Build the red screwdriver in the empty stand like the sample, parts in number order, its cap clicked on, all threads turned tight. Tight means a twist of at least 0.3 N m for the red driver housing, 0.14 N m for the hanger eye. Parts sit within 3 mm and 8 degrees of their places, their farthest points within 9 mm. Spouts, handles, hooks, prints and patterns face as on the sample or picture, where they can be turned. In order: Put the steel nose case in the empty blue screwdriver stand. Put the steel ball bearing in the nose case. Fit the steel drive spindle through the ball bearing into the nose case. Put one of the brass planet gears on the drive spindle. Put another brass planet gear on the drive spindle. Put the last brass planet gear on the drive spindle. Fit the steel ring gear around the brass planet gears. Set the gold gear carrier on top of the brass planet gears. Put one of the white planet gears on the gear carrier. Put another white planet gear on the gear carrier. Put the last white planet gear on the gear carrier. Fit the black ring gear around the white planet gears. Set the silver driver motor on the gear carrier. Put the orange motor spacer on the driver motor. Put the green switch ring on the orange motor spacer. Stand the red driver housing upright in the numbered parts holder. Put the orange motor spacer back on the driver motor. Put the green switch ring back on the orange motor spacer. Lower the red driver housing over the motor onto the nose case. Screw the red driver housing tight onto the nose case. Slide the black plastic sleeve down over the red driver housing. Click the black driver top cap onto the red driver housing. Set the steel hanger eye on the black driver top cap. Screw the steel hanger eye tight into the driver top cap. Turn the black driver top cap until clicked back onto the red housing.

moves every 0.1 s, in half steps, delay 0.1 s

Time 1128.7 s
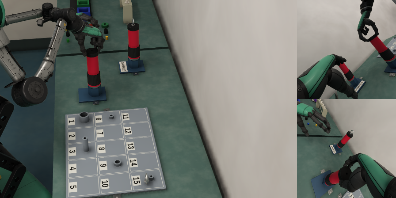C535 R441745686504600500575497566041t516517624i524572625m506575625r490543556l478542551e397735597 L428759745564571469436571530096t515512623i521394624m504394625r488393622l472396602e313734727

hold
hold
R500496500t501523495i498490498m500488497
R500498500t501500500i500499500m500499500
Rt500499500i500501500m500501500
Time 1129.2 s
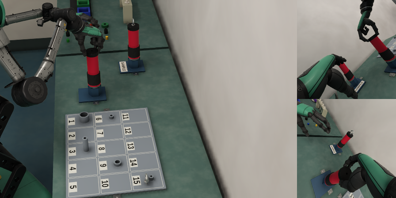C535 R441745686504600500575497566043t516516624i524572625m506575626r490543556l478542551e397735597 L428759745564571469436571530096t515512623i521394624m504394625r488393622l472396602e313734727

Rt500499500i500502500m500502500
Rt500499500i500502500m500502500
Rt500499500i500502500m500502500
Rt500494500i500508500m500507500r500500503l500499503
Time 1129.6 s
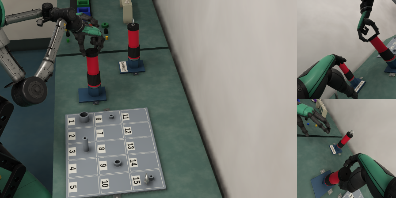C535 R441745686504600500575497566048t516513625i525574625m506578626r490543556l478542551e397735597 L428759745564571469436571530096t515512623i521394624m504394625r488393622l472396602e313734727

Rt499494500i499510500m500509500r500499504
Rt499496500m500506500r500497504l501498506
R498502498t499499500m500501500r500499505l500499503
Rt500501500r500499505l500500503
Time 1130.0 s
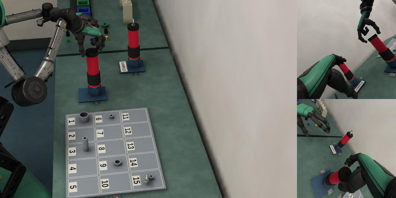C535 R441745686504600500575497566062t515508625i524584625m506586626r490540561l478540556e397735597 L428759745564571469436571530096t515512623i521394624m504394625r488393622l472396602e313734727

Rt500501500r500500504l500500502
hold
Rr500500502l501500501
R500492500r500500501l501500501
R500478500
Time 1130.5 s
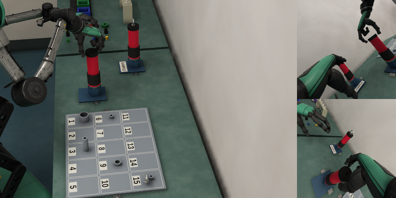C535 R440745686504600500575497566061t515508625i524584625m506585626r490540566l478540558e397735596 L428759745564571469436571530096t515512623i521394624m504394625r488393622l472396602e313734727

R500468500l500499501
R500468500
R500476502
hold
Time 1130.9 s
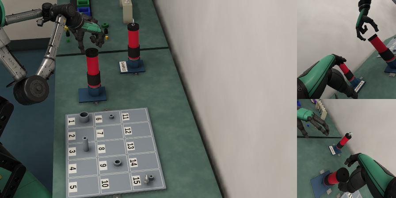C535 R441740686504600500575497566061t515508625i524584625m506585626r490540566l478539559e399734598 L428759745564571469436571530096t515512623i521394624m504394625r488393622l472396602e313734727

hold
hold
R502482492t500505500i500494500m500494500
R507466480500502500500t500511500i500489500m500488500
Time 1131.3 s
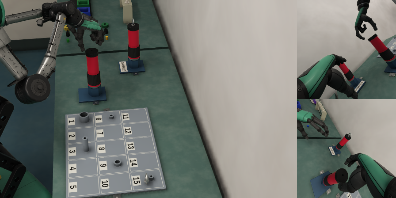C535 R441739686504600500575497566061t515508625i524584625m506585626r490540566l478539559e399734599 L428759745564571469436571530096t515512623i521394624m504394625r488393622l472396602e313734727

R522470447500506500500t500511500i500488500m500487500
R533490419500510502500t500511500i500488500m500488500
R540508400500512502500t500510500i500495500m500494500
R540518396500512500500t500503500i500496500m500496500
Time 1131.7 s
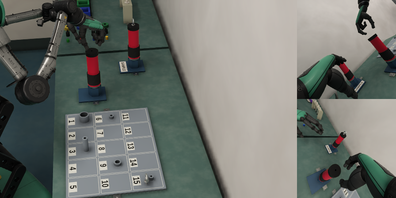C535 R444734676504600500578497563035t515520625i524571626m506570626r490540566l478539559e399733593 L428759745564571469436571530096t515512623i521394624m504394625r488393622l472396602e313734727

R540524398500512500500t500504500i500498500
R540528400500512500500t500504499i500496500m500497499r500500499
R542530400500512500500t500502500i500499500m500500499r500501500
R542530400498510502500r500500501
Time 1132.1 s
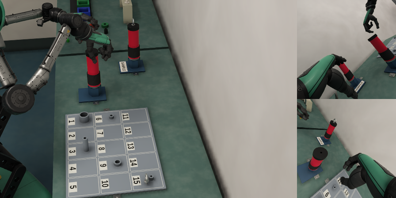C535 R453739655503600501583497556024t515527625i524566626m506566626r490540566l478539559e390732579 L428759745564571469436571530096t515512623i521394624m504394625r488393622l472396602e313734727

R540530400498510502500m500501500r500500501
R540530400498512500500
R542530400500512500500
R542528400500512500500
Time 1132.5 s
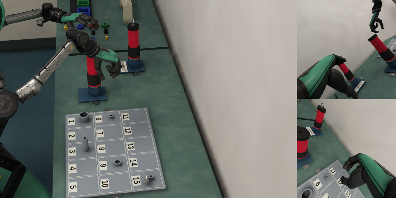C535 R461745635502600500587498550025t515527625i524566626m506566625r490540567l478539560e380731571 L428759745564571469436571530096t515512623i521394624m504394625r488393622l472396602e313734727

R542528400500512500500
R540528400498512500500
R540530400498512500500
R542530400500512500500
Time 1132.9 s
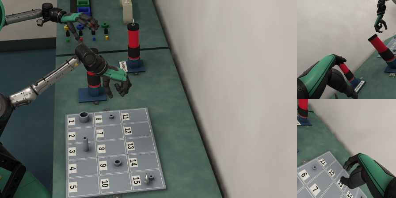C535 R470751614502600500591498542025t515527625i524566626m506566625r490540567l478539560e375730568 L428759745564571469436571530096t515512623i521394624m504394625r488393622l472396602e313734727

R542530400500512500500
R540528400500512500500
R540528400498512500500
R542528400498512500500
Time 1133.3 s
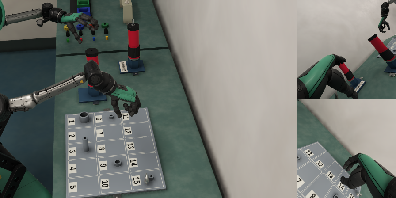C535 R478758593501600501594499534025t515527625i524566626m506566625r490540567l478539560e376729567 L428759745564571469436571530096t515512623i521394624m504394625r488393622l472396602e313734727

R542528400498512500500
R540530400500512500500
R540532402500512500500
R540536404498510500500
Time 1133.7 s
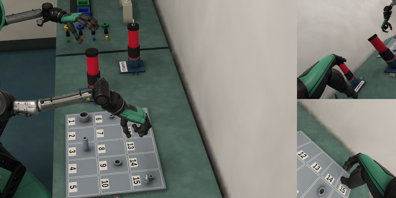C535 R487764573500600500596500527025t515527625i524566626m506566625r490540567l478539560e381726565 L428759745564571469436571530096t515512623i521394624m504394625r488393622l472396602e313734727

R537544411498510500500
R531550423498510498500
R520550449
R511540476
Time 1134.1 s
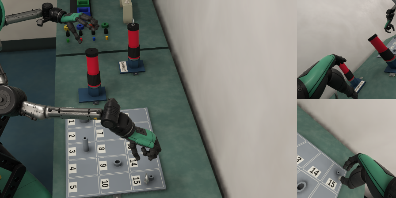C535 R494773555500600501598500520025t515527625i524566626m506566625r490540567l478539560e389722566 L428759745564571469436571530096t515512623i521394624m504394625r488393622l472396602e313734727

R504524492
hold
R500500502500502500500
hold
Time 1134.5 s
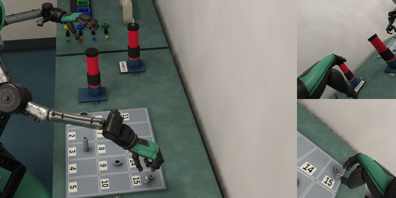C535 R495779551500600500598500519025t515527625i524566626m506566625r490540567l478539560e392722567 L428759745564571469436571530096t515512623i521394624m504394625r488393622l472396602e313734727

hold
hold
hold
hold
R500498500
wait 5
R500506500500494500500
R500512500500490500500
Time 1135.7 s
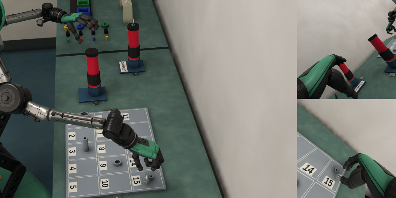C535 R495779551500600500598500518025t515527625i524566626m506566625r490540567l478539560e392722567 L428759745564571469436571530096t515512623i521394624m504394625r488393622l472396602e313734727

R500522500500488500500
R500530498500490500500
R500536498
R500536500
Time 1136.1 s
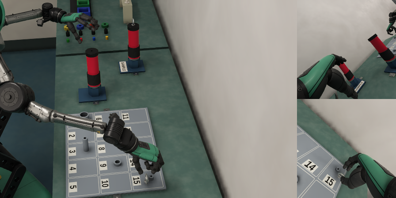C535 R495783551500600500597500525025t515527625i524566626m506566625r490540567l478539560e394721568 L428759745564571469436571530096t515512623i521394624m504394625r488393622l472396602e313734727

R498530500
R498524500
hold
hold
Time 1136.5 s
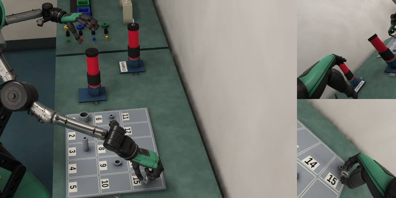C535 R495789551500600500597500526025t515527625i524566626m506566625r490540567l478539560e397721570 L428759745564571469436571530096t515512623i521394624m504394625r488393622l472396602e313734727

hold
R500500500
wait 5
Rt500506500i500494500m500495500
hold
Rt500506500i500494500m500495500
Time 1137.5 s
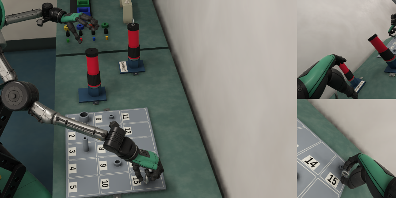C535 R495790551500600500597500526022t515528625i524565626m506565625r490540567l478539560e397721571 L428759745564571469436571530096t515512623i521394624m504394625r488393622l472396602e313734727

Rt500506500i500494500m500495500
Rt500505500i500494500m500495500
Rt500505500i500494500m500495500
Rt500506500i500494500m500495500
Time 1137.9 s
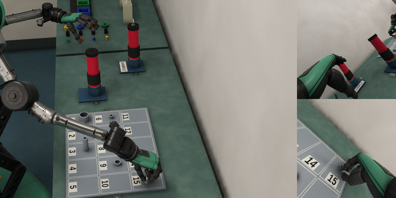C535 R495790551500600500597500526006t515536625i524557626m506558625r490540567l478539560e397721571 L428759745564571469436571530096t515512623i521394624m504394625r488393622l472396602e313734727

Rt499506499m500495500
Rt500503499m500497500
Rt500507498i499495498m500498499r500500499
Rt501511496i498494497m499497497r500500497l501500497
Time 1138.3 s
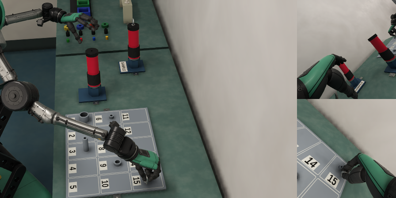C535 R495790551500600500597500526000t515539625i525553627m507554626r490540567l478539560e397721571 L428759745564571469436571530096t515512623i521394624m504394625r488393622l472396602e313734727

Rt502512496i498494497m499496497
Rt502512496i498494498m499495497r500500497
Rt502510497i498493498r500500497l501501497
Rm500494497r500500497
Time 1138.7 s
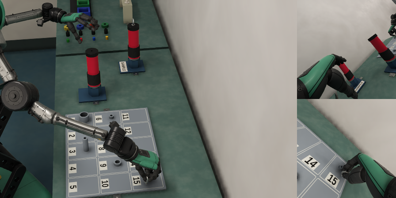C535 R495790551500600500597500526000t515542624i524553626m506555625r490540563l479539557e397721571 L428759745564571469436571530096t515512623i521394624m504394625r488393622l472396602e313734727

hold
Ri498492497r500500497l500500498
R500492500
R500476500
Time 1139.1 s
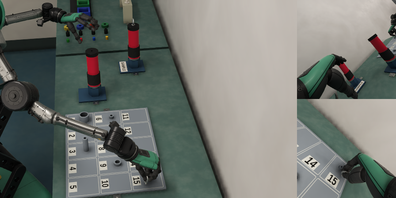C535 R495790551500600500597500526000t515542624i524552626m506554625r490540560l479540554e397721571 L428759745564571469436571530096t515512623i521394624m504394625r488393622l472396602e313734727

R496456506r500501498l500501498
R493444518500498500500
R483438539500494500500
R474438565500490500500r499501499l500501499
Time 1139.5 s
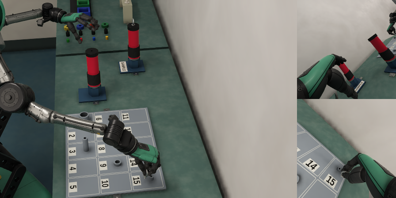C535 R495783553500600500597500526000t515543624i524551626m506554625r490541557l479541551e393722568 L428759745564571469436571530096t515512623i521394624m504394625r488393622l472396602e313734727

R465444585500488500500
R462452595500486500500
R460458598500486502500t502508497r500502499
R460460600500486502500
